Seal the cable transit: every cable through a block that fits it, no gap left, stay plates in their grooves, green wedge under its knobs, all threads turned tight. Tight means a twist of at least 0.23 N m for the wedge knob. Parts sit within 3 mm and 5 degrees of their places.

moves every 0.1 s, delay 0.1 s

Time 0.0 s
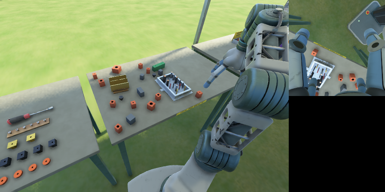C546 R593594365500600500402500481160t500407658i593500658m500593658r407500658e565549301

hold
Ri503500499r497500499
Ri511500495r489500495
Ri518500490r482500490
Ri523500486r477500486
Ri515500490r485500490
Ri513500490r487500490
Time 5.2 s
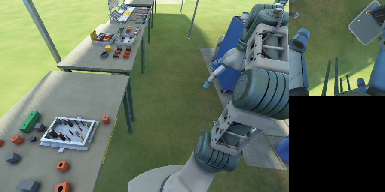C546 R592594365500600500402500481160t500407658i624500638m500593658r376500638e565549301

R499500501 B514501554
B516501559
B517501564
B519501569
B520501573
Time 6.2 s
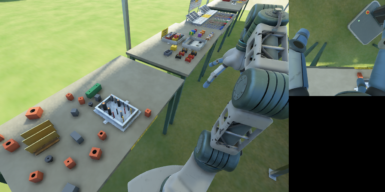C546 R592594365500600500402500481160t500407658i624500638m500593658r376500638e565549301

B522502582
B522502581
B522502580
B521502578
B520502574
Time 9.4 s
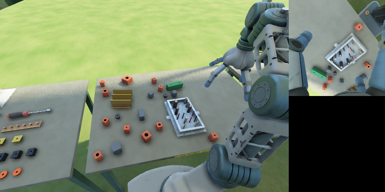C546 R592592365500600500402500481149t500416658i624500638m500584658r376500638e575550298

R455489488500498500500t500512500m500489500
R446494485t500513500m500488500
R442498485500498501500t500513500m500488500
R440499484500498501500t500512500m500488500
R440502484499498501500t500512500m500488500
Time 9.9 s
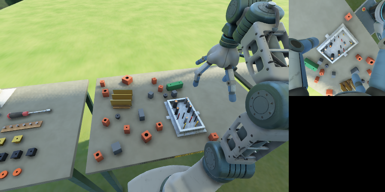C546 R566587358500600501403501478112t500436657i624500638m500567658r376500638e568549290

R441505484499498501500t500512500m500488500
R443513485499498501500t500512500m500488500
R446522486500497501500t500505500m500488500
R452534488t500505500m500495500
R459543490499498501500m500495500
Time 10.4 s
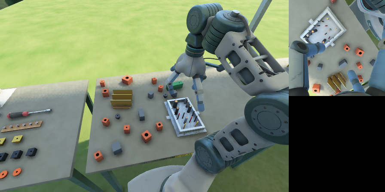C546 R537594350500600501403501474080t500451657i624500638m500550658r376500638e568549288

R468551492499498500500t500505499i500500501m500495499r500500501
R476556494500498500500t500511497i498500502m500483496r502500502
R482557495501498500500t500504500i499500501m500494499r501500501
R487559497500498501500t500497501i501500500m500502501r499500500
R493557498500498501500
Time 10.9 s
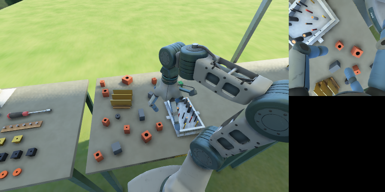C546 R522622346501600500404501471060t500460656i623500639m500539656r377500639e567549292

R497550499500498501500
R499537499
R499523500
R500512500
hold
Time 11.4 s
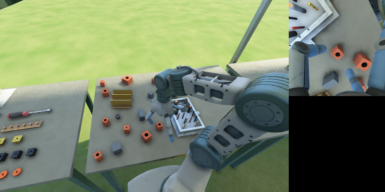C546 R521641346501600500405501468072t500454657i624500638m500545658r376500638e564549295

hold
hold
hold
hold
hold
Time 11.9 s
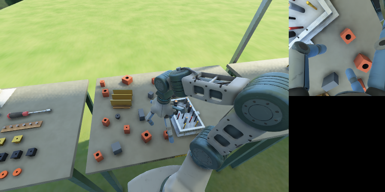C546 R521642346500600500405500469072t500454657i624500638m500545658r376500638e564549295

R500494499
R502488497499501500500
R510485487497502499500
R518488477495502499500
R521499472495502499500
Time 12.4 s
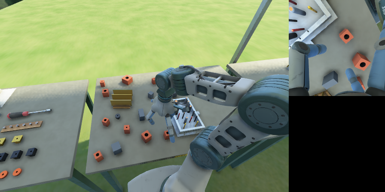C546 R523638344501600498405500470072t500454657i624500638m500545658r376500638e566549293

R519511475496503499500
R511515485497502499500
R505512494498501499500
R501507499
R500503500499500500500
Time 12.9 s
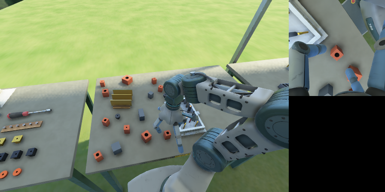C546 R530642334502600492404500473072t500454657i624500638m500545658r376500638e571550287

hold
hold
R500507500t500506500m500494500
R500515499500499500500t500512500m500488500
R500518499t500512500m500488500
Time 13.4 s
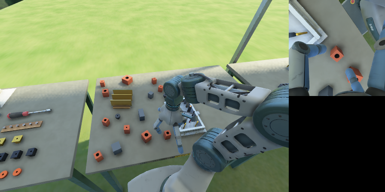C546 R530643334502600492404500473070t500455657i624500638m500545658r376500638e570550288

R500517500t500512500m500487500
R500512500t500512500m500487500
R500507500t500512500m500488500
Rt500503499i499500500m500494498r501500500
Rt500504500i500500499m500495500r501500500
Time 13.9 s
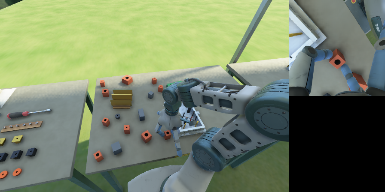C546 R530651333502600492404500472029t500476658i624500638m500524658r376500638e568549291

Rt500504499i499500501m500494498r501500501
R500499500t500509497i497500503m500488495r503500503
R500496500t500512494i495500504m500482490r505500505e502498501
R500489500i493500506m500482491r507500506e505498498
R502477501i493500505m500482491r507500505e507499492
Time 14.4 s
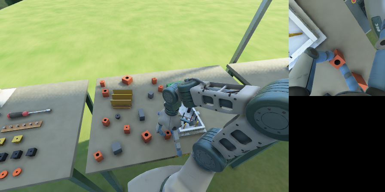C546 R530650333502600492404500472024t500479657i620500641m500521657r380500642e569549290

R504466506500501500500i493500505r507500505
R514462520500502500500i493500505r507500505
R526464534500502500500i493500505r507500505
R534474546500502500500i493500505r507500505
R537486551500503499500i493500504r507500504
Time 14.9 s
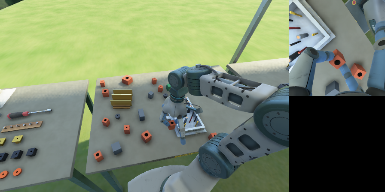C546 R538633343501600492403499475024t500479656i610500649m500521657r390500649e569549289

R539494553500503499500i493500504r507500504e493502533
R540498553500503499500i492500504
R540500553501503499500i493500504r505500503
R538501553501503499500
R534503546
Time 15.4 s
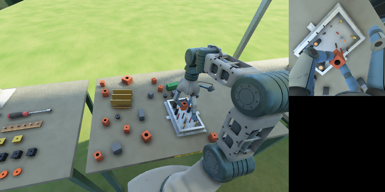C546 R558630371501600491402500480024t500479656i600500655m500521657r399500654e567551309

R529504537501502500500
R518506524
R508508513
hold
hold
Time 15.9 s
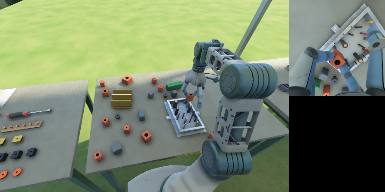C546 R568632384501600491402499482024t500479656i598500656m500521657r400500655e568555319

R500500500
hold
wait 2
R500501499
R500502499499500500500
R500504499
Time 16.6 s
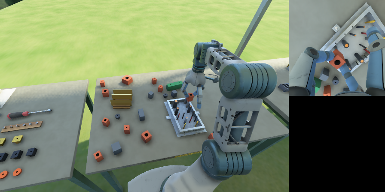C546 R568633384501600492402500482024t500479656i598500656m500521657r400500655e568555319

R500505500
R500506500
R500506500
R500506500
R500505500
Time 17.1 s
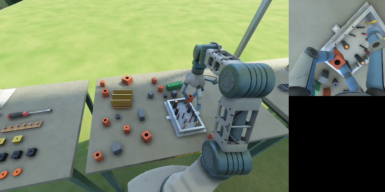C546 R568636384501600491402500482024t500479656i598500656m500521657r400500655e568555320

R500506500
R500506500
R500506500
R500505500
R500506500
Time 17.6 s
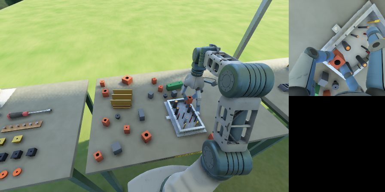C546 R568639384501600491402500482024t500479656i598500656m500521657r400500655e568556320

R500506500
R500506500
R500505500
R500505500
R500505500
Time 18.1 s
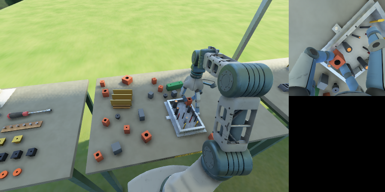C546 R568642384501600491402500482024t500479656i598500656m500521657r400500655e568556321

R500506500
R500506500
R500506500
R500506500
R500506500
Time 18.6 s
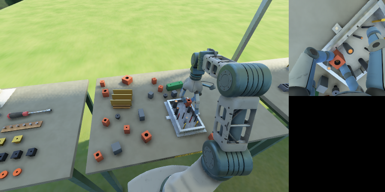C546 R568645384501600491402500482024t500479656i598500656m500521657r400500655e568557322

R500505500
R500505500
hold
hold
hold
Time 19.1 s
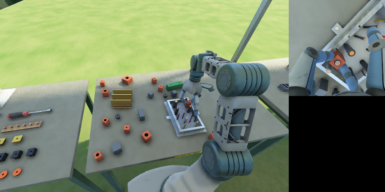C546 R568648384501600491402500482024t500479656i598500656m500521657r400500655e568557323

R500498500t500507497i499500500m500487494
R500496500t500502499i499500500m500496498
R500487500t500499500i501500500m500501500
R499478500t500497500i501500500m500504500
R492467501501500500500t500495500i502500499m500505500r498500499
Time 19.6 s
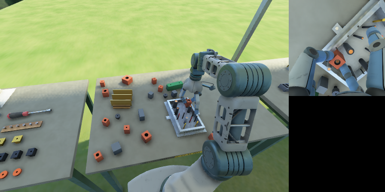C546 R568644384501600491402500482027t500477657i598500656m500523657r400500655e568557322

R481461504502500500500t500481500i513500492m500519500r487500492
R461470508503500500500t500474500i518500489m500526500r486500491
R444485512504501501500t500479500i520500487m500522500r486500491
R435496513504500501500t500489500i514500489m500513500r487500490
R434499513505500501500i509500493r489500491e477503511
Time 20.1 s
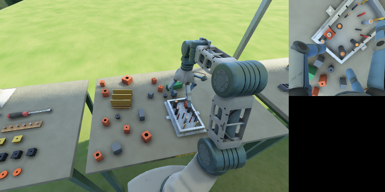C546 R550630388501600497402500483078t500451657i617500645m500548657r386500646e562554320

R434500513505500501500i505500495e476505512
R435500513505500501500
R434500514505500501500r498500498
R434500514506500502500
R435500513506500502500
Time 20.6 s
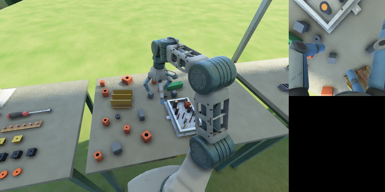C546 R515630395500600505402501483082t500450657i623500639m500550657r377500639e548555326

R436500513506500501500
R435501514505500501500
R435501514505500501500
R435500513506500501500
R434500513506500501500
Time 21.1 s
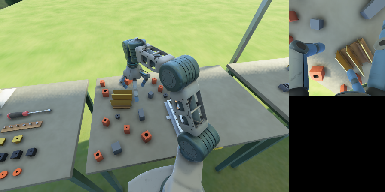C546 R478630404498599515401500483082t500450657i624500639m500550657r376500638e522561336

R435501513506499501500
R435503514506499501500
R436506513506500501500e444524509
R438512512506500501500
R449520510506500501500
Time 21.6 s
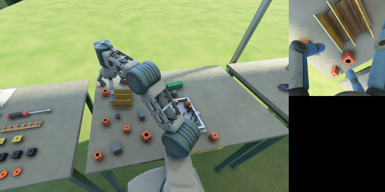C546 R444633411496597524402500483082t500450657i624500639m500550657r376500638e493572342

R463524508505500501500
R481522505
R493516503
R499508501
hold
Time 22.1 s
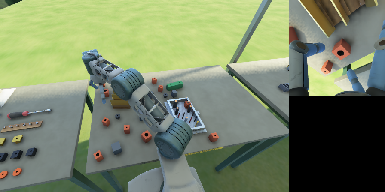C546 R433642413495596528401500483082t500450657i624500639m500551657r376500638e485578343

hold
hold
R501500500
R501501500t500505500m500494500
R500507501501500500500t500511500m500488500
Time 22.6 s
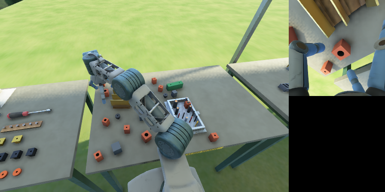C546 R433642413495596528402500483082t500450657i624500639m500550657r376500638e485578343

R499514502t500512500m500488500
R499518502t500511500m500488500
R500517501t500511500m500488500
R501512500t500511500m500488500
R500507500t500501500m500497499
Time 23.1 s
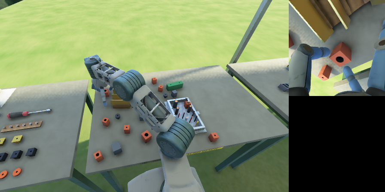C546 R433650414495596529402500483048t500467657i624500639m500533658r376500638e486580344

Rt500505498i499500501m500491497r503500503
R500500500t500510496i495500504m500485494r505500505
Rt500513496i493500506m500481493r507500506
Ri493500506r507500505
R500495500i493500505r507500505
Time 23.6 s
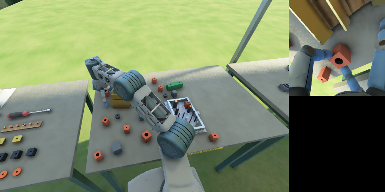C546 R433651414495596529402500483034t500473656i619500643m500526656r381500643e486581345

R500489500i493500505r507500505
R500476500t500510496i493500505r507500505
R502464499500501500500i493500505r507500505
R514456495499507501500i493500505r507500504
R528456489497515501500i494500504r507500504
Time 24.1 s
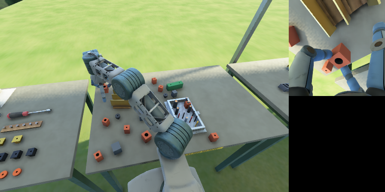C546 R435637413495596529401499486034t500473656i608500651m500526656r393500651e486575342

R544467484496520501500i497500502r507500504e522478489
R554482480496522500500i500500499r507500504e536480488
R562492479496523500500e546481488
R563496478497523500500i499500500e547483487
R562500477497523500500i495500503r502500501
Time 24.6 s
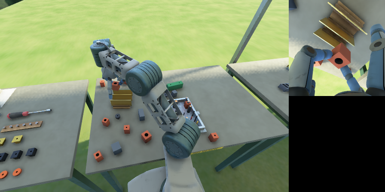C546 R462627403504597524403498524034t500473656i605500652m500526656r401500655e505565336

R562501477497523499500i493500504
R563501477497523499500
R562501477498523499500
R562501477498523499500
R562501477498523498500
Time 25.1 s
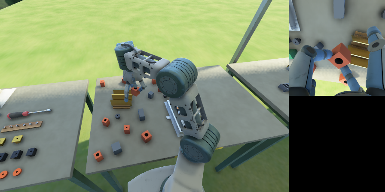C546 R494627391512598518421499561034t500473656i599500656m500526656r402500656e528558326

R562501477499523498500
R562501478500523498500
R562500478500523498500
R561500478500522497500
R560502478501522497500e529497480
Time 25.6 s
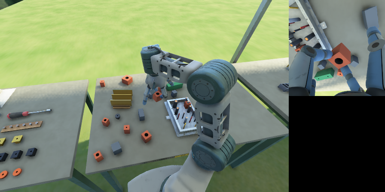C546 R524627380520597512449500586034t500473656i599500656m500526656r402500656e544554317

R559504478501522497500
R551508481501520497500
R539513486501516497500
R522514492501509498500
R508512497500504499500
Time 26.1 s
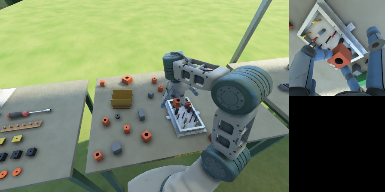C546 R550632371528596506481499598034t500473656i599500656m500526656r402500656e558552306

R500507499
hold
R500500500
hold
hold
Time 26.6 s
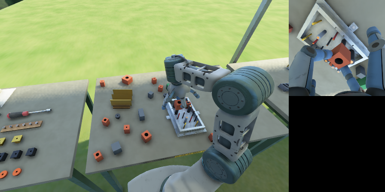C546 R550634370529596505482500598034t500473656i599500656m500526656r402500656e558552307

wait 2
R500500500500498502500
R500501500500496504500
R500502500
R500504500
R499506500
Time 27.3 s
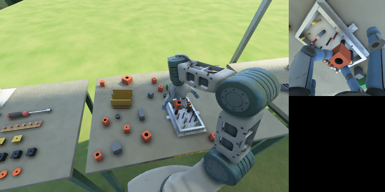C546 R550634371525597506479499598034t500473656i599500656m500526656r402500656e559552305

R500506500
R500505500
R500506500
R500506500
R500506500
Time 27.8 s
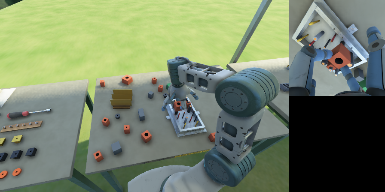C546 R550638371525597506479499598034t500473656i599500656m500526656r402500656e559552306

R500505500
R500505500
R500505500
R500506500
R500506500
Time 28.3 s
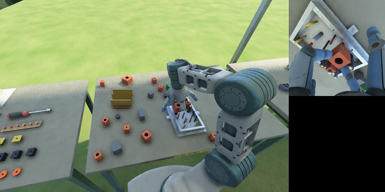C546 R550641371525597506479499598034t500473656i599500656m500526656r402500656e559553306

R499506500
R499505500
R500505500
hold
R499501500
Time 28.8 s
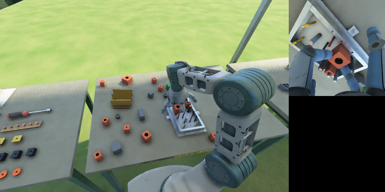C546 R550644371525597506479499598034t500473656i599500656m500526656r402500656e559553307

hold
hold
R500499500t500505498m500491496
R500496499t500501500m500499500
R502490497499500501500t500498500m500502500
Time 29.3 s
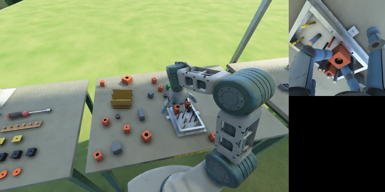C546 R550643371525597506479499598035t500472656i599500656m500526656r402500656e559553307

R507484493499500502500t500496500m500504500
R519483483499501504500t500490500i506500497m500510500r494500497
R531487471499501505500t500484501i515500491m500517500r485500491
R539492463499501506500i515500491r485500491
R542496460499501507500i514500490m500510500r486500490
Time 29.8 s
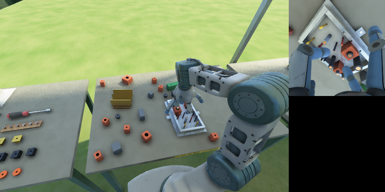C546 R559637362519598505479499598060t500460657i607500651m500539657r394500651e569550292

R543499459498502507500t500497500i512500491r486500490
R543500459498502507500i510500492r489500491
R543501459498501507500t500499500i507500494
R543503460498501507500
R537508465498502506500i502500498
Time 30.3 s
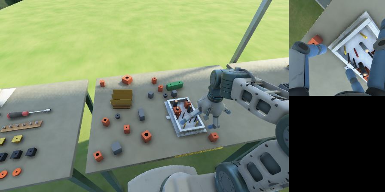C546 R581636340507600502481499598072t500454657i622500640m500546657r377500639e576549269

R529511473499502505500r499500499
R518513484499501503500
R508511493
R502507498499500500500
hold
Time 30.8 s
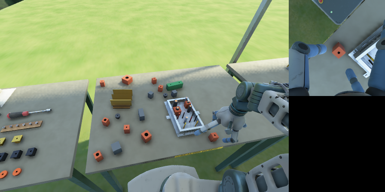C546 R592642330500600501483499599072t500454657i624500638m500546657r376500638e576549265

hold
hold
R499507500t500506500m500495500
R499514500500501500500t500512500m500489500
R500518500t500512500
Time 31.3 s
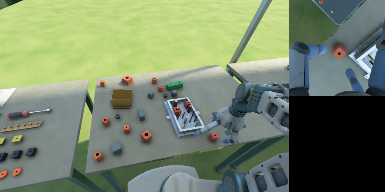C546 R592644330500600500483500599067t500457657i624500638m500544657r376500638e576549267

R500517500t500512500m500489500
R500512499t500512500m500489500
R500506500t500512500m500489500
R500502500t500505500m500489501
Rt500504500m500496500
